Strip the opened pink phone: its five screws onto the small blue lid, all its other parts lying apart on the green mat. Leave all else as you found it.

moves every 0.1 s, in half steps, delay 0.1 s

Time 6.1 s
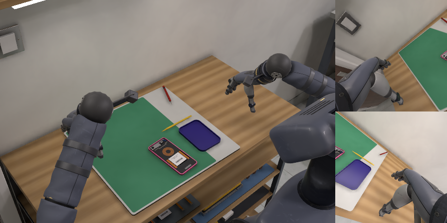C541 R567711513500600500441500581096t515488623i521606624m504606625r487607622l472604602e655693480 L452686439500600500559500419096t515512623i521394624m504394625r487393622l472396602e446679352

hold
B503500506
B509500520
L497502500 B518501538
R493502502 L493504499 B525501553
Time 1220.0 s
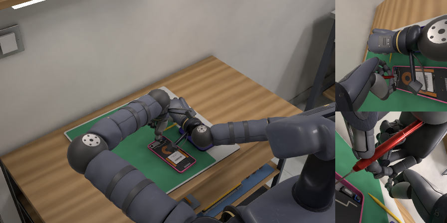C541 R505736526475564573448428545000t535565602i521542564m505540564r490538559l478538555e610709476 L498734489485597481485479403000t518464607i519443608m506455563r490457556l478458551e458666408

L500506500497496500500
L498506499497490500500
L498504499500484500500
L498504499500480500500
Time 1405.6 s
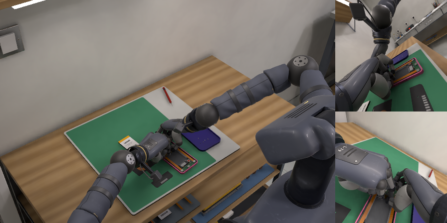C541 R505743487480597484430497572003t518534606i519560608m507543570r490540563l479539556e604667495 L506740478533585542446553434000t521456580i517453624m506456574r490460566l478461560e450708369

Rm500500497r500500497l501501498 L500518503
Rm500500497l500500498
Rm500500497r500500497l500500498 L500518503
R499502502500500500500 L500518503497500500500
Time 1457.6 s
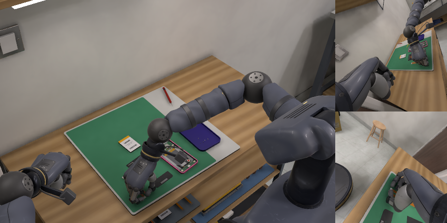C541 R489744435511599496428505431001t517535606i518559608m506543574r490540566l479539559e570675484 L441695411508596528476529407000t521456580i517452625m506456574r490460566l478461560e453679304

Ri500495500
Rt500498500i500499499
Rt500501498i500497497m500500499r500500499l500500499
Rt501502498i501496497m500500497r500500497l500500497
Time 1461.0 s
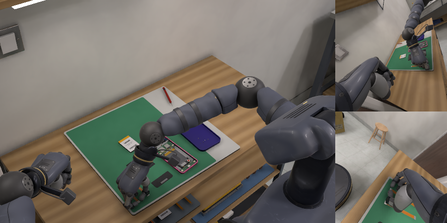C541 R484744430511599496432505427003t518533606i519559608m507544565r490542558l478541553e564677481 L441695411508596528476529407000t521456580i517452625m506456574r490460566l478461560e453679304

Rm500500506
Rm500500505r500500502l500500502
Rr500500502
R500496500r500500502
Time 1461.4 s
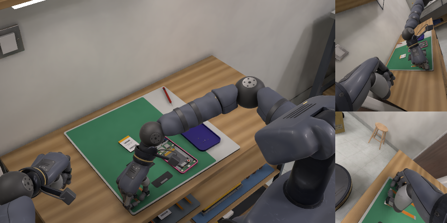C541 R484744430511599496432505427003t518534606i519560608m507543573r490541562l478540556e565677481 L441695411508596528476529407000t521456580i517452625m506456574r490460566l478461560e453679304

R500492500r500500502l501500502
R500488500r500500502e503484500
R502484501r500500502
R501486498l500500501
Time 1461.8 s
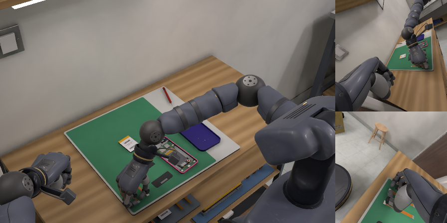C541 R484742431511599497432505427003t518534606i519560608m507543574r490541564l479540558e565675480 L441695411508596528476529407000t521456580i517452625m506456574r490460566l478461560e453680305

R501492498r500499501
Rr500499501l500499501
hold
R500500500
R516492516
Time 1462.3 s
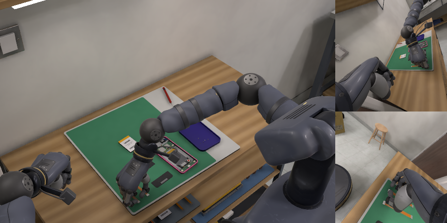C541 R484741430511599496432505427003t518534606i519560608m507543574r490540566l478539559e565674480 L441695411508596528476529407000t521456580i517452625m506456574r490460566l478461560e453680305

R546480541499502502500
R568476562e583484548
R576486568497504503500e590488546
R576494568e593498541
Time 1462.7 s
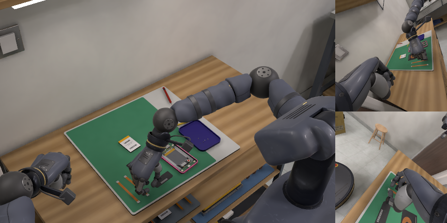C541 R495737440509599496430504428003t518534606i519560608m507543574r490540566l478539559e575672487 L442695411508596528476529407000t521456580i517452625m506456574r490460566l478461560e453680305

R576500568499502502500e591508534
R574500567497502500500e594510528
R574500567497502500500e587508520
R568500562499502502500e582504514
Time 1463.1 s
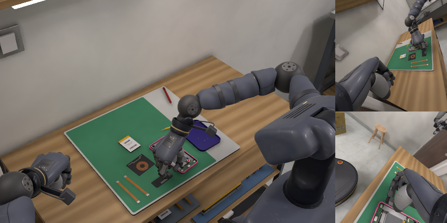C541 R511737455508600494429501430003t518534606i519560608m507543574r490540566l478539559e595673494 L441695411508596528476529407000t521456580i517452625m506456574r490460566l478461560e453679304

R557500550
R539506535498502499500
R520518519
R508520506
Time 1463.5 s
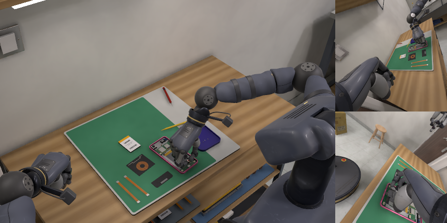C541 R522738464507599493428500431003t518534606i519560608m507543574r490540566l478539559e610675497 L442695411508596528476529407000t521456580i517452625m506456574r490460566l478461560e453679304

R502510501
hold
hold
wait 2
R500506500
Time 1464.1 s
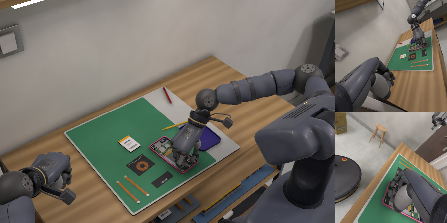C541 R522740465507599493428500431003t518534606i519560608m507543574r490540566l478539559e611676497 L441695411508596528476529407000t521456580i517452625m506456574r490460566l478461560e453679304

R499512502
R499514502
R500512500
R502508501
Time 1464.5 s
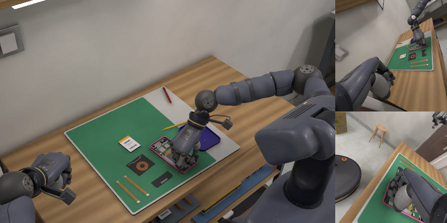C541 R522742465507599492428500431003t518534606i519560608m507543574r490540566l478539559e611677497 L441695411508596528476529407000t521456580i517452625m506456574r490460566l478461560e453679304

R502504501
R500502500
R500502500
hold
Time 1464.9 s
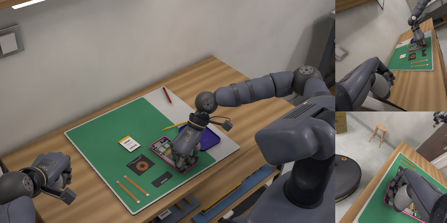C541 R522743465507599493428500431003t518534606i519560608m507543574r490540566l478539559e611678497 L442695411508596528476529407000t521456580i517452625m506456574r490460566l478461560e453679304

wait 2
Rt500505500i500495500
hold
Ri500495500
Rt500498500i500499500
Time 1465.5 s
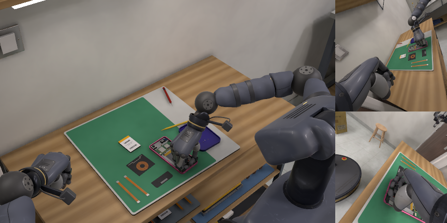C541 R522743465507599493428500431000t518537607i518557609m507543574r490540566l478539559e611678497 L441695411508596528476529407000t521456580i517452625m506456574r490460566l478461560e453679304

Rt500500498i501497498
R500502500t500503497i501495497m500500497r500500497l501500497
Rt500504498i501495497
Rm500500497r500500497
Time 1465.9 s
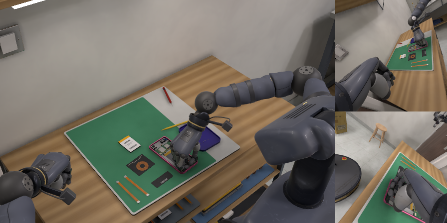C541 R522743465507599493428500431000t517536606i519555608m507543573r490540565l478539559e611678497 L441695411508596528476529407000t521456580i517452625m506456574r490460566l478461560e453679304

Rm500500497r500500497l501501497
Rm500500497
Rm500500497r500500497
Rm500500497r500500497l500500498
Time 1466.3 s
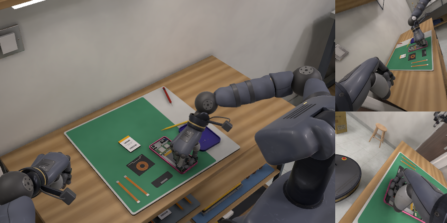C541 R522743465507599493428500431000t517536606i519555608m507543568r490540561l479540555e610678497 L441695411508596528476529407000t521456580i517452625m506456574r490460566l478461560e453679304

hold
Rm500500497r500501497l500500498
hold
hold
R501498498m500501498r500501499l500501499
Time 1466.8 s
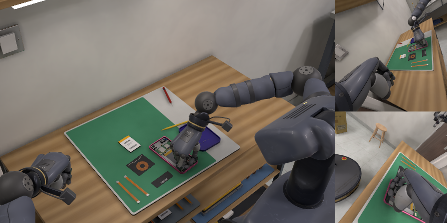C541 R522743465507599493428500431000t517536606i519555608m507543564r490541557l479540552e610678497 L441695411508596528476529407000t521456580i517452625m506456574r490460566l478461560e453679304

hold
R500496500
R500494500r499501499l500501499
R500492500
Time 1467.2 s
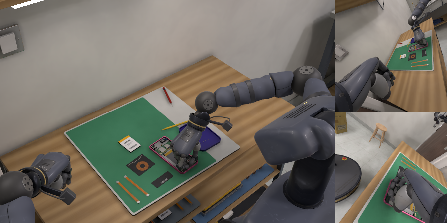C541 R522743465507599493428500431000t517536606i519555608m507544563r490542556l478541551e611678497 L441695411508596528476529407000t521456580i517452625m506456574r490460566l478461560e453679304

R500490500
R500488500
R500488500
R500492500
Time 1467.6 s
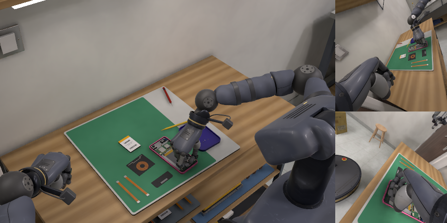C541 R522740465507599493428500431000t517536606i519555608m507544563r490542556l478542551e611677497 L441695411508596528476529407000t521456580i517452625m506456574r490460566l478461560e453679304

R500496500500498500500
hold
R501500498500500500500
hold
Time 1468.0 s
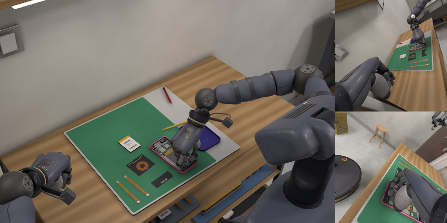C541 R522740465507599493428500430000t517536606i519555608m507544563r490542556l478542551e611677497 L441695411508596528476529407000t521456580i517452625m506456574r490460566l478461560e453679304

hold
R496488502500502500500
R489480504500508500500e496484499
R472484505500520500500e488478498
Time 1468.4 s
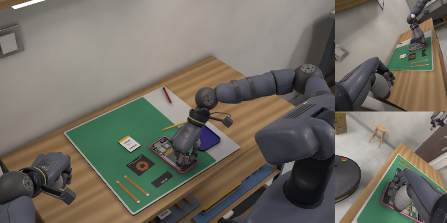C541 R522738465507599493427500432000t517536606i519555608m507544563r490542556l478542551e611676497 L441695411508596528476529407000t521456580i517452625m506456574r490460566l478461560e453679304

R455494507500530500500e474480497
R447498508500536500500
R445500509500538500500
R445500509502538501500
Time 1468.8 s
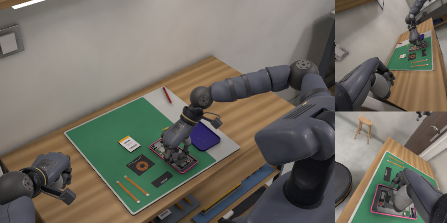C541 R512737467505599491413500450000t517536606i519555608m507544563r490542556l478542551e606672496 L441695411508596528476529407000t521456580i517452625m506456574r490460566l478461560e453680304

R445498509502538501500t501505497i501496498m500501500r500501500
R447498508500538500500
R447500508500538500500e452460483
R445500509502538501500
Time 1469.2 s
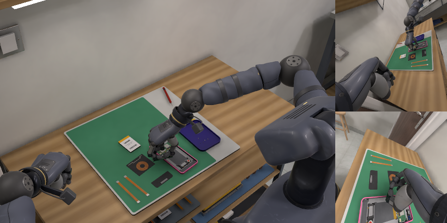C541 R500737469503599490403501477000t518536606i519555608m507545563r490543556l478542551e598667494 L441695411508596528476529407000t521456580i517452625m506456574r490460566l478461560e453680305

R447500508502538501500
R447500508500538500500
R445498509500538500500
R445498509502538501500
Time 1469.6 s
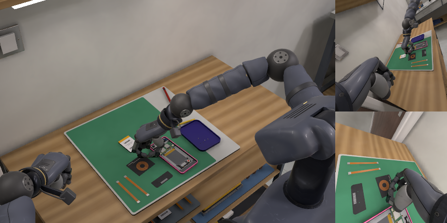C541 R488737471500599490400501505000t518536606i519555608m507545563r490543556l478542551e586658489 L441695411508596528476529407000t521456580i517452625m506456574r490460566l478461560e453679304

R447500508502538501500e449488471
R447500508499538502500e456516481
R447500508499538502500e459530487
R445500509500538500500e457538486
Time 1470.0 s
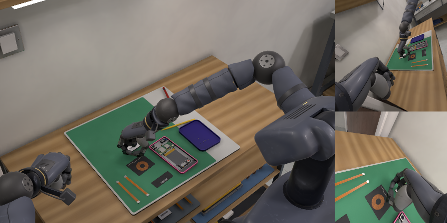C541 R476737473497599490406500533000t518536606i519555608m507545563r490543556l478542551e575656483 L441695411508596528476529407000t521456580i517452625m506456574r490460566l478461560e453679304

R445500509500538500500e453540482
R450504508500538500500e452528473
R458508507502536501500e453518469
R471518504502522501500
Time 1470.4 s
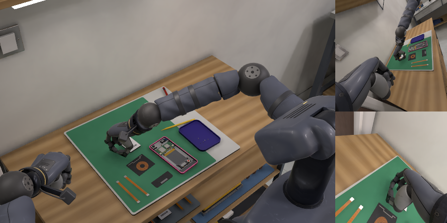C541 R464738474494599491419501558000t518536606i519555608m507545563r490543556l478542551e565664479 L441695411508596528476529407000t521456580i517452625m506456574r490460566l478461560e453679304

R486526501
R496524502
R502518501
R502512501
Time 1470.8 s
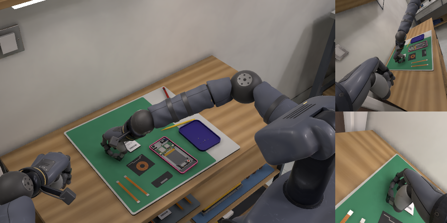C541 R461742475494599492422500563000t518536606i519555608m507545563r490543556l478542551e560668475 L441695411508596528476529407000t521456580i517452625m506456574r490460566l478461560e453679304

R500510500
hold
hold
hold
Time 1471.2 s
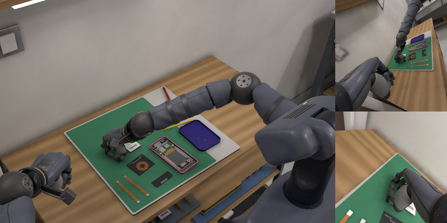C541 R461744475493599492422500563000t518536606i519555608m507545563r490543556l478542551e559669475 L441695411508596528476529407000t521456580i517452625m506456574r490460566l478461560e453679304

Rt500502499i500498499
Rt500499500i500499500
Rt500498500i500502500
Rt500497500i500503500
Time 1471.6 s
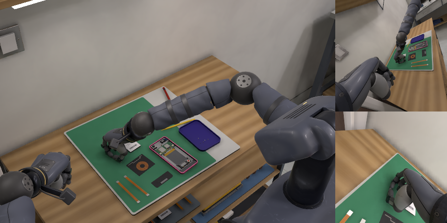C541 R461744475493599492422500563000t518535606i519555608m507545563r490543556l478542551e559669475 L441695411508596528476529407000t521456580i517452625m506456574r490460566l478461560e453679304

Ri499506500m500500501r500500501l500500501
Rt500499500m500499505r500498504l500499503
Rm500498507r500499503l501497504
Rm500498508r500498506l500499504
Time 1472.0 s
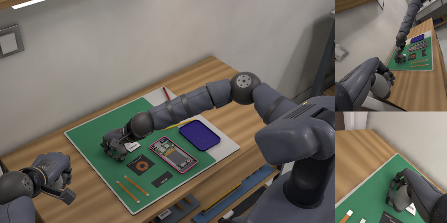C541 R461744475493599492422500563005t518533606i518561608m507545566r490542558l478541552e559669475 L441695411508596528476529407000t521456580i517452625m506456574r490460566l478461560e453679304

Rm499500506l500499502
Rm499500504r500500504l500500502
Rr500500502
R500498500r500500502l501500502
R500496500m500500501r500500502
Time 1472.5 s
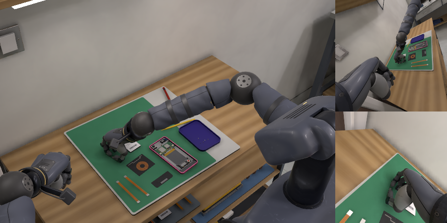C541 R461744475493599492422500563004t518533606i518561608m506543573r490541564l478539556e559669475 L441695411508596528476529407000t521456580i517452625m506456574r490460566l478461560e453679304

R500492500r500500502l501500502
R502488501
R502482501l500500502
R500484500
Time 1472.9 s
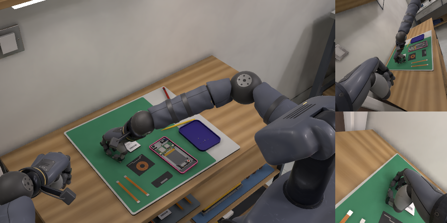C541 R461743475493599492422500563004t518533606i518561608m506543574r490541566l479539558e560669476 L441695411508596528476529407000t521456580i517452625m506456574r490460566l478461560e453679304

hold
hold
hold
R536486509500502500500t500497501i500502500e526472516
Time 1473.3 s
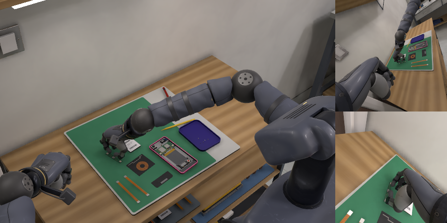C541 R461741475493599492422500563004t518533606i518561608m506543574r490541566l478539560e560668476 L441695411508596528476529407000t521456580i517452625m506456574r490460566l478461560e453679304

R573476519502506501500e559456536
R589478524502508501500e580480551
R592492524500508500500e581496549
R589500524500506500500e576492540
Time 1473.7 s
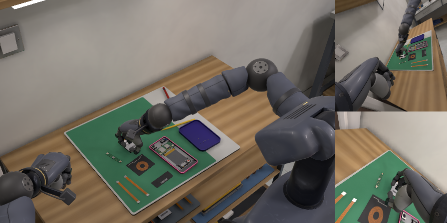C541 R476737479492599493425499566008t517530607i518563608m506543574r490541566l478539560e571662482 L442695411508596528476529407000t521456580i517452625m506456574r490460566l478461560e453679304

R587500523502506501500e575486531
R586500522502506501500
R581498521500506500500
R568500518500506500500
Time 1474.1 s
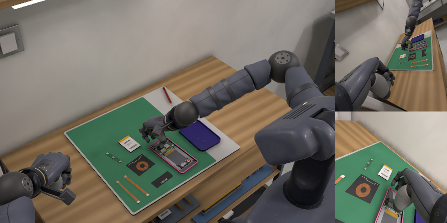C541 R497737485491599495429497570008t517530607i518563608m506543574r490541566l478539560e592660491 L441695411508596528476529407000t521456580i517452625m506456574r490460566l478461560e453680304

R551504514
R529512509501502498500e522500505
R512520505e502504501
R503514500
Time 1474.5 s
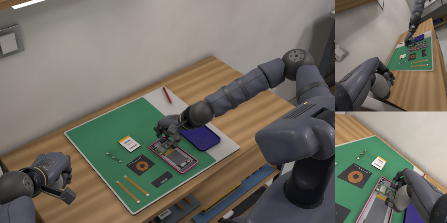C541 R505738487490599496430496572008t517530607i518563608m506543574r490541566l478539560e598660493 L442695411508596528476529407000t521456580i517452625m506456574r490460566l478461560e453679304

R500506500
hold
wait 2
R502506501
R502512501
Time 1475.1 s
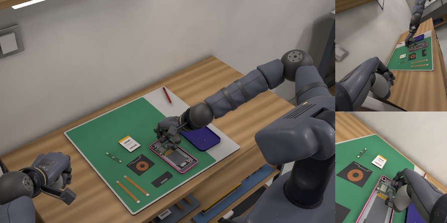C541 R505740487491599496430497572008t517530607i518563608m506543574r490541566l478539560e598661493 L441695411508596528476529407000t521456580i517452625m506456574r490460566l478461560e453679304

R502514501
R500512500
R500508500
R500504500
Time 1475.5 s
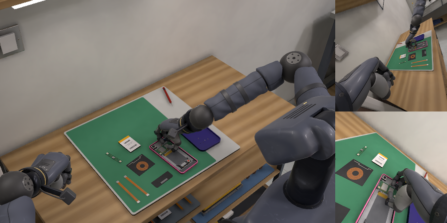C541 R505743487491599496430497572008t517530607i518563608m506543574r490541566l478539560e598663493 L441695411508596528476529407000t521456580i517452625m506456574r490460566l478461560e453679304

hold
R500502500
hold
hold
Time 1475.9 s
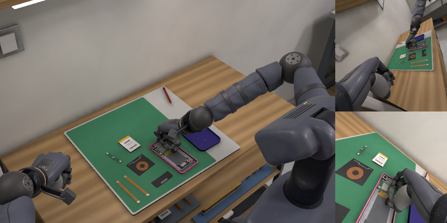C541 R505743487491599496430497572008t517530607i518563608m506543574r490541566l478539560e597663493 L441695411508596528476529407000t521456580i517452625m506456574r490460566l478461560e453679304

hold
Rt500505500i500495500
hold
Ri500495500
Rt500500499i500499499
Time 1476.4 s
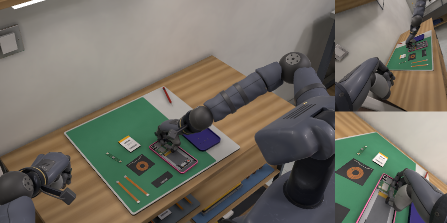C541 R505743487491599496430497572003t517533607i518560609m506543574r490541566l478539560e597663493 L441695411508596528476529407000t521456580i517452625m506456574r490460566l478461560e453679304

Ri500497498r500500499
Rt501503497i501494497m500500497r500500497l500500497
Ri501494497l501500497
Rt500505497i501494497m500500497r500500497
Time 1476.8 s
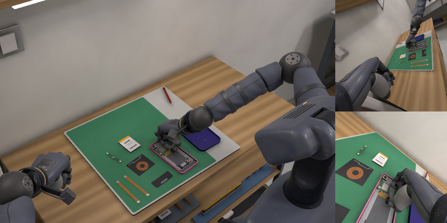C541 R505743487491599496430497572004t518533606i518560608m506543572r490541564l478539558e597663493 L441695411508596528476529407000t521456580i517452625m506456574r490460566l478461560e453679304

Rm500500497r500500497l501501498
Rm500500497l501501498
Rm500500497r500500497l500500498
Rt500505498m500500497r500500497l500500498
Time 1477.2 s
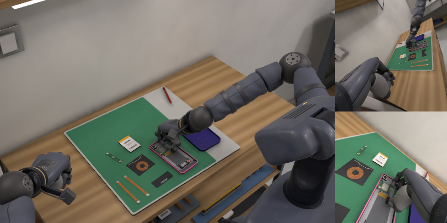C541 R505743487491599496430497572004t518533606i518560608m506543569r490541561l479540555e597663493 L441695411508596528476529407000t521456580i517452625m506456574r490460566l478461560e453679304

hold
Rm500500497r500501497l500501498
hold
hold
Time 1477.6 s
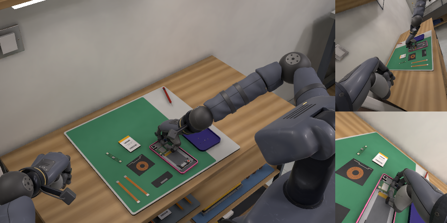C541 R505743487491599496430497572004t518533606i518560608m506543565r490541558l479541553e597663493 L441695411508596528476529407000t521456580i517452625m506456574r490460566l478461560e453679304

R503498500m500501498r500501499l500501498
hold
R500496500
R500494500m500501499r499501499
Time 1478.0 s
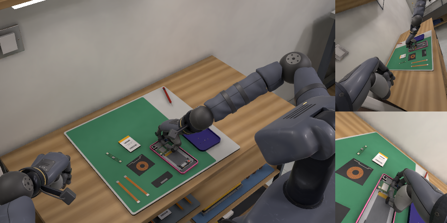C541 R505743487491599496430497572004t518533607i518559608m506544563r490542557l478542551e598663493 L441695411508596528476529407000t521456580i517452625m506456574r490460566l478461560e453679304

R500490500
R500490500
R500488500
R500488500
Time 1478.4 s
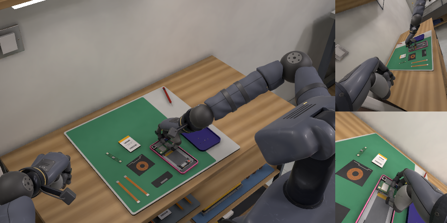C541 R505741487491599496430497572005t517533607i518559608m506545562r490543556l478542551e598662493 L441695411508596528476529407000t521456580i517452625m506456574r490460566l478461560e453679304

R500492500
hold
hold
R499488502
